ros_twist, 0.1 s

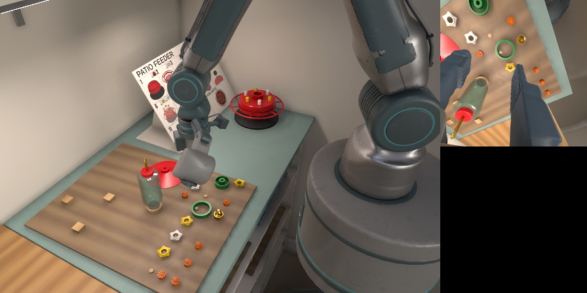R 397 160 151, -3 2 -100, -71 70 4, 63. Base. Camera 64 645 694, 39 -69 -61, -88 -48 -1

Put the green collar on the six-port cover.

twist: {linear: {x: 0.000, y: 0.001, z: -0.076}, angular: {x: 0.00, y: 0.00, z: 0.00}}
gripper: {position: 0.063}
cmd_vel: {linear: {x: 0.000, y: 0.000}, angular: {z: 0.00}}
